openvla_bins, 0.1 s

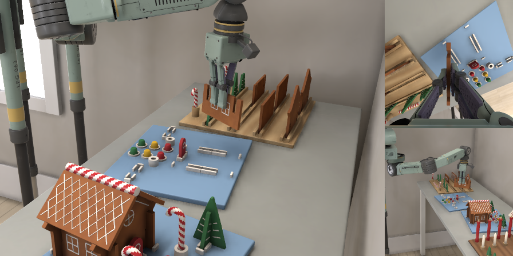R 67 -67 977, -6 91 41, -78 21 -58, 7. Base. Camera 474, 3 -91 -40

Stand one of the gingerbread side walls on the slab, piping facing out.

121 137 114 130 104 118 17 128 128 128
